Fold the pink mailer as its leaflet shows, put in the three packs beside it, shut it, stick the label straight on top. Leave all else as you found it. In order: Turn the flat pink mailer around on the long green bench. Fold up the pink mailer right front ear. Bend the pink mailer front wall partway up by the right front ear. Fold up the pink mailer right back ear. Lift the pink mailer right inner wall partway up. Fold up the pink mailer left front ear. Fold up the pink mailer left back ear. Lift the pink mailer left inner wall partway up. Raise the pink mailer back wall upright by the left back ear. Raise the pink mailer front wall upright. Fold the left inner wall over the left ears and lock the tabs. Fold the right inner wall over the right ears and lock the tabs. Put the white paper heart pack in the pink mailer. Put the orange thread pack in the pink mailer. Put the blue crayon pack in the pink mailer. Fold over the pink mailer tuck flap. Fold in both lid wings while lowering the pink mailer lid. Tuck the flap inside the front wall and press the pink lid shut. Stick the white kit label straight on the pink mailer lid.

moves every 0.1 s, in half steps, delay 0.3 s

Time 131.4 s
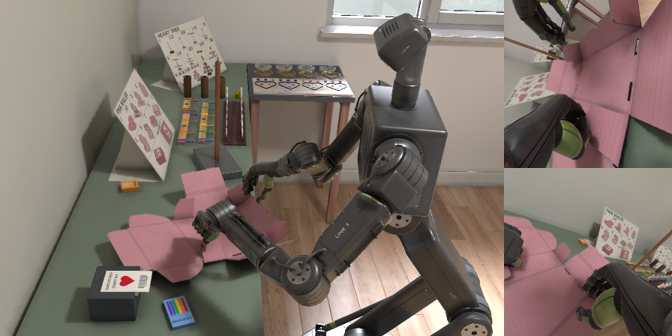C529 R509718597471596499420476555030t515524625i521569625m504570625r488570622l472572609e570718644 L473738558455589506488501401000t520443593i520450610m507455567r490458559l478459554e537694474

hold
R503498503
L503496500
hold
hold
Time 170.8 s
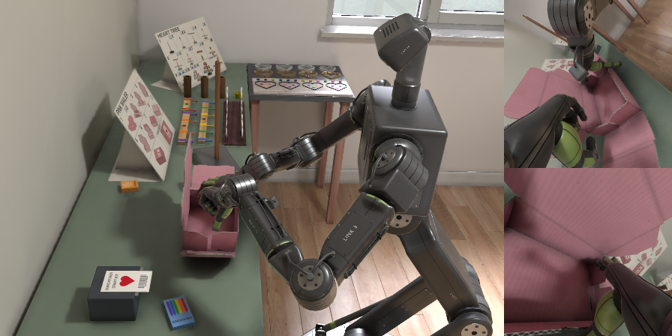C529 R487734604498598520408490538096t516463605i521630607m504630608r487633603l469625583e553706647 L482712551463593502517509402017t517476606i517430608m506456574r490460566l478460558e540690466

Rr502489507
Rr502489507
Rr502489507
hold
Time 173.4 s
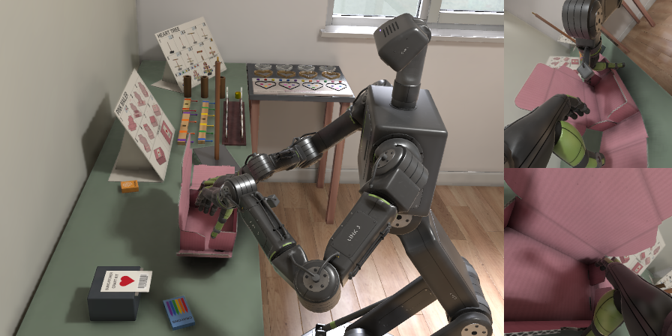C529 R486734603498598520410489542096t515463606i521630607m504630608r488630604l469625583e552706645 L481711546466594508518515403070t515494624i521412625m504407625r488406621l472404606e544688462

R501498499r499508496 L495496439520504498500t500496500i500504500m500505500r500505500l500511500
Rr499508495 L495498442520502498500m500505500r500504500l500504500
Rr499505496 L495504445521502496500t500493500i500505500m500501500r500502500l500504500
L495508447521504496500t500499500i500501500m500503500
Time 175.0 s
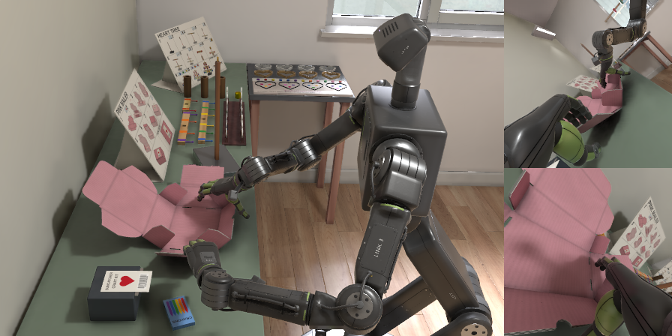C529 R486736602502598519412493547096t515463606i521630607m504630608r488631604l469625583e551706642 L477724517473580553513558419043t515482624i521424625m504424625r488423621l472421609e562696455

Lt500501500i500499500
Lt500507501i499492501m500510495r500505499l500501500
Lt500517501i497482501m500522482r500519489l502514497
Lt500525500i495478500m501530463r502536467l505532485
Lt500523498i495479497m502523459r502530454l507538463
Lm502511469r502516458l504524457
Lm501502485l502509469
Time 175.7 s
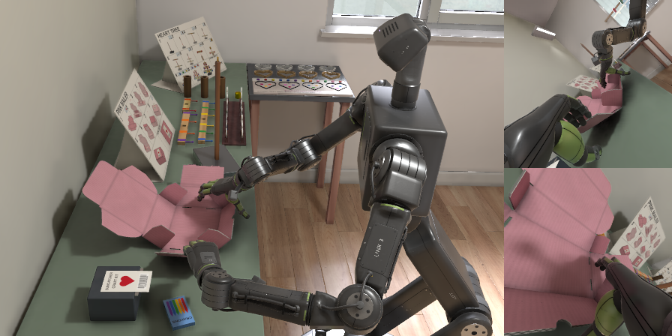C529 R486736602502598519412493547096t515463606i521630607m504630608r488631604l469625583e551706642 L477724517474580553513558419052t515493625i519411627m504440614r488436615l473430608e562696455

Lm500500494
Ll501500498
Lt500501500r500500498l501500498
Lr500500499
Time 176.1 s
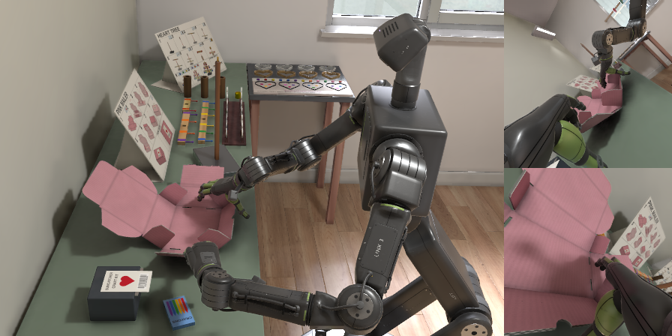C529 R486736602502598519412493547096t515463606i521630607m504630608r488631604l469625583e551706642 L477724517474581553513558419071t515511623i515395623m506456576r490460568l479462564e562696455

R501492501497502503500 L501492504t501489501i500516500l500499496
R503476500491500505500 L498482507t501487502i500519497
R504464502487498507500 L495468510t500486501i500517493e488484493
R504460502486498508500 L494456514499500499500i501514484
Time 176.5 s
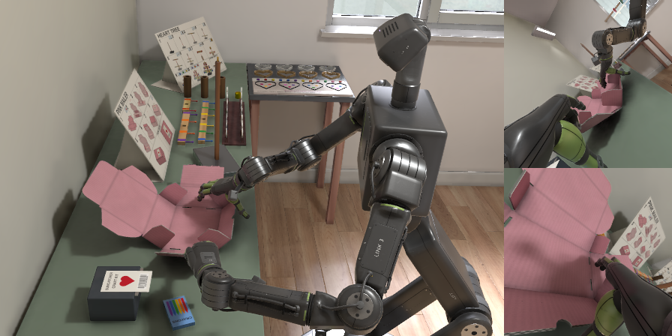C529 R486735602501599517412493548096t515463606i521630607m504630608r488631604l469625583e551706642 L477723517474580553513558419063t515508624i515404624m506456575r490460566l479461561e562696455

R500458500489494505500t500507507i500490509m500489509r500489509l503491510 L489454521497500500500i501511487
R494452497493480501500t500512510i500488510m500488510r500488510l503490511 L482458528494502500500t500499497i501510491
R487456495496470498500i500488509m500488509r500488510e484474524 L476468536492502500500t501495494i501509498
R478474494497464497500t500509506i500486509m500488508r500487508l501491508 L470480539489502502500t501489486i501505500
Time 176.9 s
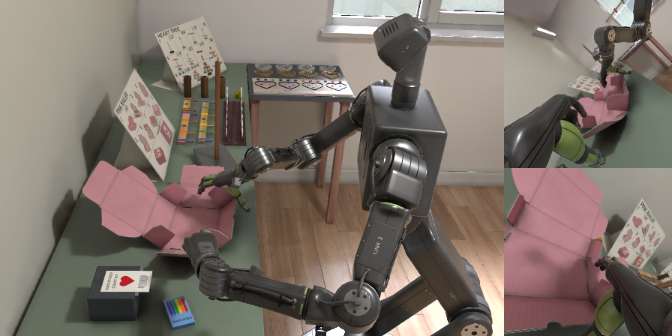C529 R486726601496600508411493544096t515466609i521625611m504626612r488626609l470621588e552706645 L475715520474581552513556418041t515496625i516424609m506456575r490460566l479461559e559692454

R472492493496462496500t501506504i500488508m500489508r500487508l500490508 L469490543486504502500t501489484i501504500
R469502493496462496500i500488507m500489507r500487506l500489508 L469494543486504502500t500491487i500502500
R468504492496464498500t500504502i500487504m500488503r500488503l500490506 L466496543486504502500t500492494
R468504492496464498500t500504502i500494502m500489501r500495501l500492505 L467498541486502502500t501491498
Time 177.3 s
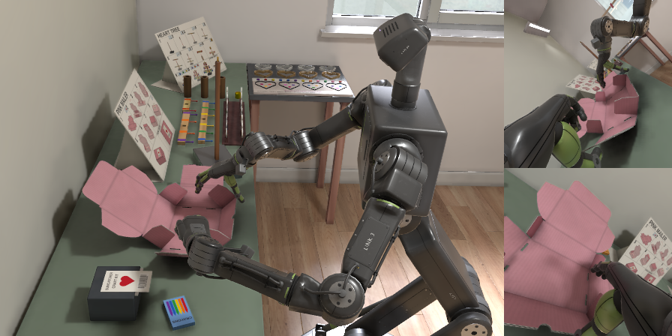C529 R481722599497600505403496522096t515477617i521612621m504613622r488612619l472611598e549701650 L469712527475585546511550414027t516486613i517430608m506456575r490460566l479461559e550690458

R468506492496462498500t500507504i500495501m500495500r500495500 L467498541484502501500t500496499i501505498m500500499r500500499
R469506493496462498500t500508504i500501499m500497500r500497500 L469498543484504501500t500502500i500500499r500500499
R470516495497466497500t500511504 L469498543486504502500t500500499i500502499
R472534496499474499500t500507502 L469498543486504502500t501491497i501507497m500500498r500500498l500500498
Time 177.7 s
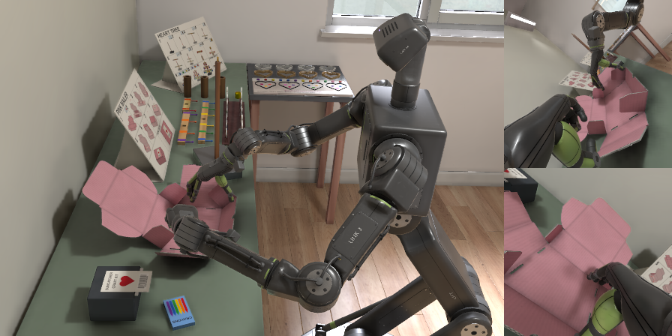C529 R474724597499600502400499494096t515483620i521598627m504600625r488602622l472600604e548698653 L461712536475589537509540409017t517476607i517432608m506457574r490460566l479461559e540689466

R477548496497482500500t500502501 L467496541483504502500t500498499i500501500m500500501r500500501l500500501
R487556498t500504500 L466496543484502504500t501493499i501505499m500500499r500500499l500500499
R494554500t500505501i500508498m500499500 L469498543486502502500t500502502i499494503m500500502r500500501l500500501
R500548500t500516503i500502500m500496501 L469498543484504501500
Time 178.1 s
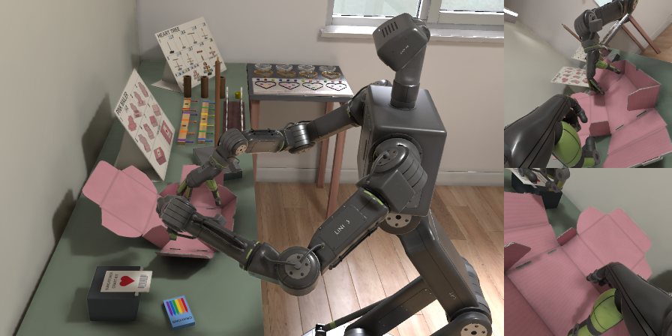C529 R467730596500600500403500474091t515492624i521595627m504599625r488599622l472599605e547697652 L454712544475593528505530405010t517473605i518437605m506457573r490460565l479461558e530686475

R501534501t500501500i500503498m500499500 L467498541484504501500i499495501r500500501
R501524501m500501500 L467500541486504502500
R503514503t500498499i500502499m500501500 L472508540487502504500
R506514503t500506500i500498501m500499500 L475520535489502502500
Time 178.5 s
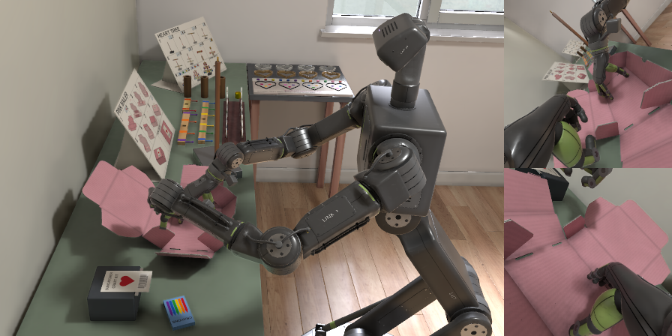C529 R466741596500600500404500473081t515501626i520598626m504596625r488599622l472599605e549701651 L446712553475595518502519402014t517474606i517432608m506457575r490460566l478461559e521681487

R506514503t500507501 L481526523491502503500
Rt500504501i500497501m500500501 L491526511
Rt500502501i501500500 L499520501
Rt500501500m500501501 L503510500
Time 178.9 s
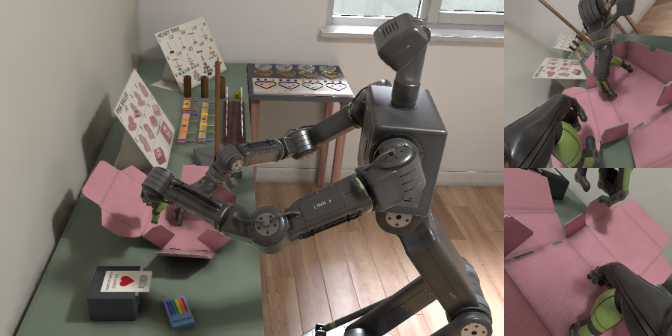C529 R466741596499600500404499473083t515499625i520598626m504597625r488599622l472599605e549701650 L441716560474596511500511401015t517474607i517432607m506457575r490460566l478461559e516678498

Rt500500499i500502500
hold
Rt500499500
Ri500500499
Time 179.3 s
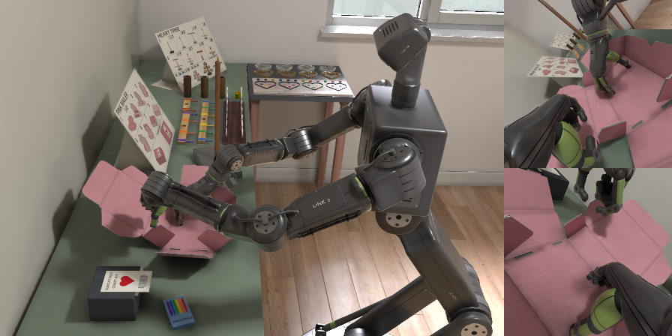C529 R466741596499600500404499473084t515499625i521598626m504596625r488599622l472599605e549701650 L441719560473596510500511401015t517474607i517432607m506457575r490460566l478461559e517679499

hold
Rt500499500 L501498499
Rt500501500i500502499 L501498499
Rt500504500i500501499m500501500
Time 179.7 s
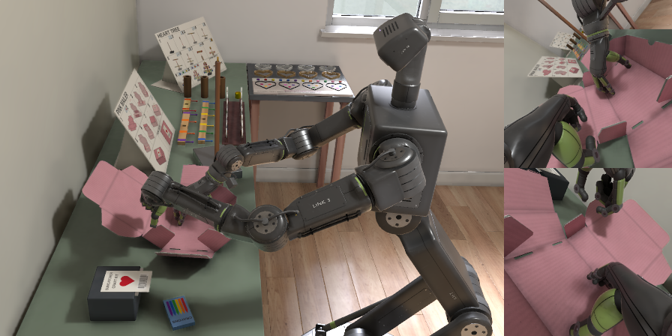C529 R466741596499600500404499473083t515498625i521597627m504596625r488599622l472599605e549701650 L440719560473596510500511401015t517474607i517432607m506457575r490460566l478461559e517679499

hold
Rt500503501
Rt500501501i500503499m500501501 Lt501495500i501504500
R506518503t500500501i500504499 L500508500
R505524506t500501500i500503499 L500520500i500505500
Rt500506500i500501499m500501500 L501534501499500499500t500497498i500504498m500500499r500500499
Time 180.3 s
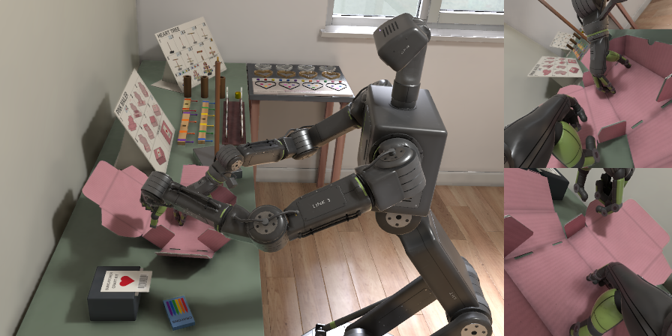C529 R466741596499600500404499473082t515498625i521595627m504596625r488599622l472599605e549701650 L440719560473596510500511401015t517474607i517432607m506457575r490460566l478461559e517679499

Rt500512501i500498500m500500501 L500542503t499500500i500501500r500499500
Rt500514501i500497499m500499500 L499540501t500497498i501506498r500500499l501500499
Rt500510501i500500499 L499528501t500501501i500500501m500500501r500500501l501500500
Rt500507501i500501499m500501501 L500514500t501495498i501505498m500500499r500500499l500500499
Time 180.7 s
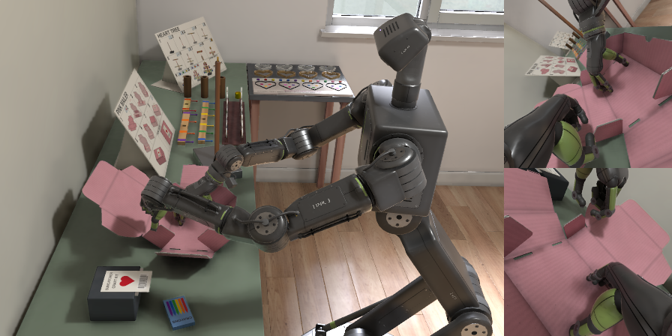C529 R465741596499600499404499473082t515498625i520594627m504595625r488599622l472599605e549701650 L441725560474596510500510401007t518469606i518437607m506457574r490460566l478461559e517681501

R507524504t500504501i500502500 Lt500502501i499497501m500500501r500500501l500500501
Rt500503501i500503500m500501501 L500500500
Rt500501500 Lt500498502i500503502
Rm500502501 Lt500496501i500504501
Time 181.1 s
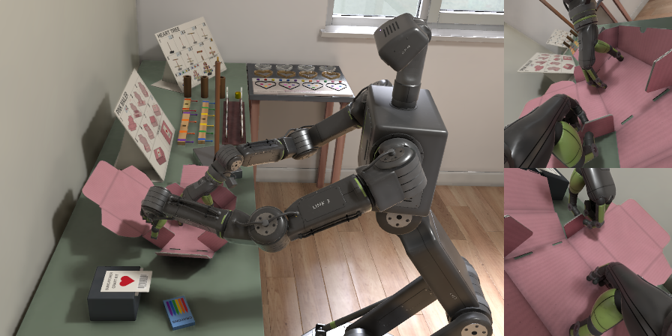C529 R465741596499600499404499473083t515498625i521595626m504596625r488599622l472599605e549701650 L440730560474596510500510400003t518467605i519440606m506457573r490460565l479461559e518682502

Rt500500499i500502499
Lt500497500i501505500
L501500501i501505500
Rt500500501m500503501 Li501505500
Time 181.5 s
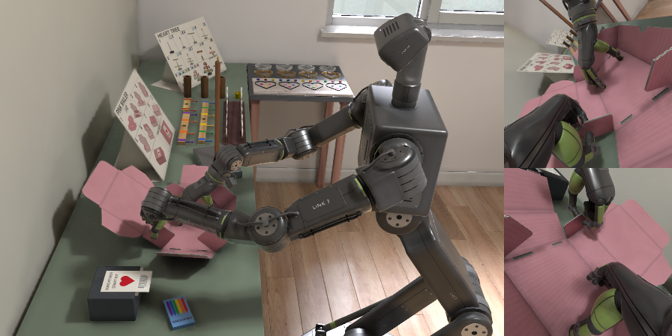C529 R465741596499600499404499473084t515497625i521597627m504595625r488599622l472599605e549701650 L440730560474596510500510400001t518465607i518441608m506457574r490460566l479461560e518682503

Lt500498499i501505499
Ri500499500 Lt500497499i500503499
Lt500499498i500503498
Lt501490493i502511493m500500498r500500498l500500498
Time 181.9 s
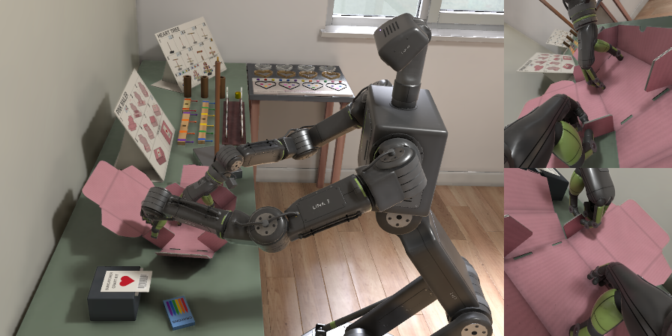C529 R465741596498600499404498473085t515497624i521599626m504595625r488599622l472599605e549701650 L440731560474596510500510400000t518463607i519446608m506457574r490460566l479461560e518682503

Lt503482488i504518487m500500497r500500497
Lt503479485i505520484m500500497l501500497
Lt503478485i505520484m500500497r500500497l501499497
Li505521483m500500497r500500497
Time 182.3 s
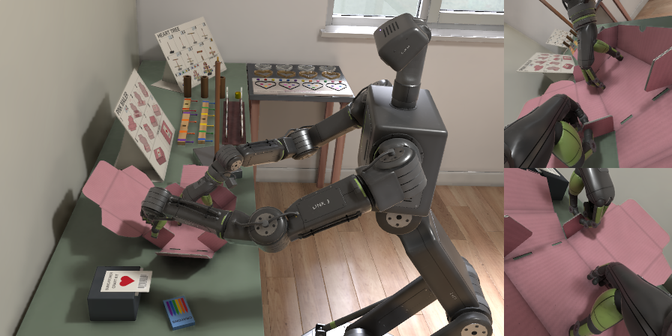C529 R465741596499600499404499473084t515497625i521598626m504594625r488599622l472599605e549701650 L440731560474596510500510400000t518462606i519448608m506457573r490460565l479461559e518682503

L500500500m500500497r500500497l500500498
L500502500m500500497r500500497l500500498
hold
L501504501m500500497r500499497l500499498
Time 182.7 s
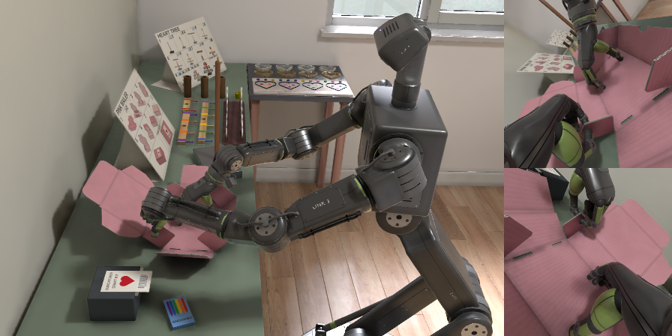C529 R465741596499600499404499473084t515497625i521598626m504595625r488599622l472599605e549701650 L440731560474596510500510401000t518462606i519448608m506457569r490460561l479460555e518682503

hold
L507504499500500503500m500500497r500499498l500499498
L516504499500500506500e511514471
L528508498498500510500i505521482m500499498r499499499l500499498e521522455
